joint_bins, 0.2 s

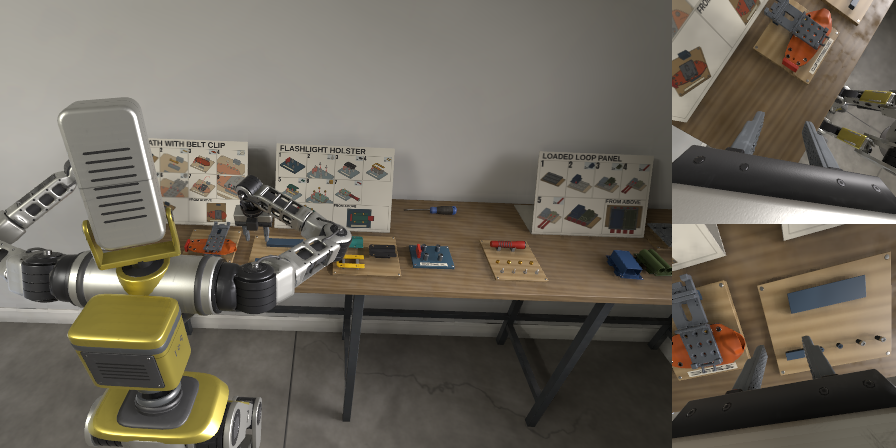R joints 74 36 -67 106 -109 102 63, 459 -135 75, 17 0 -99, 3 -100 0, 50. L joints 63 64 -43 114 -83 91 -22, 418 234 145, 16 -39 -91, -93 -36 0, 54. Torso joints 383. Base. Camera -570 -392 916, 80 0 -60, 3 -100 4

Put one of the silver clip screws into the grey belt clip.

122 157 135 139 141 127 112 81 128 128 128 128 128 128 128 125 128 128 128 128
